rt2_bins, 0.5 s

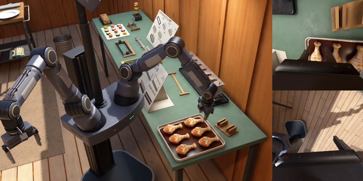R 201 -560 397, 0 0 -100, 0 -100 0, 110. L 467 382 77, -19 12 -97, 83 -51 -23, 50. Base. Camera 1112 -782 1247, -58 56 -59, 73 68 -8

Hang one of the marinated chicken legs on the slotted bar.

0 128 128 128 128 128 128 0 125 130 117 128 128 128 140 128 128 128
